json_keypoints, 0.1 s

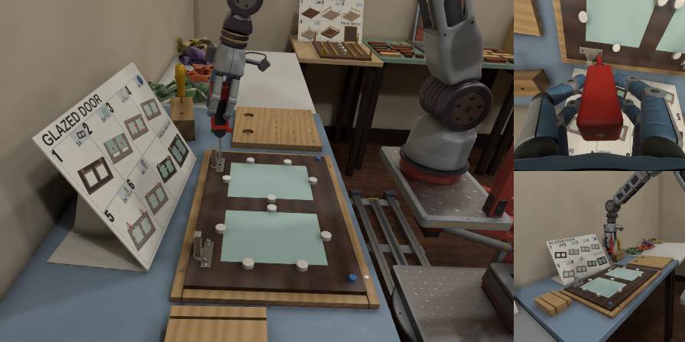R 870 49 1014, 20 2 -98, -15 99 -1, 35, tips 19 -25 146, 18 26 146, -18 25 146, -18 -23 146. Base. Camera 800 875 1356, -3 -85 -53, -100 0 5
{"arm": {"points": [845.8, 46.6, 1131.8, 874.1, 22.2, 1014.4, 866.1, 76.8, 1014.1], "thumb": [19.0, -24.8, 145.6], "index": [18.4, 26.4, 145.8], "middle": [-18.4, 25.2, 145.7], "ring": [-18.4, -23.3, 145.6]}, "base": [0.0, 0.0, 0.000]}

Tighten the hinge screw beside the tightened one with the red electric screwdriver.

{"arm": {"points": [845.0, 46.0, 1127.8, 872.2, 29.0, 1010.4, 866.3, 68.8, 1010.2], "thumb": [18.0, 4.1, 133.1], "index": [18.4, -14.7, 126.8], "middle": [-18.4, -14.0, 126.1], "ring": [-18.4, 14.7, 126.9]}, "base": [0.0, 0.1, 0.000]}
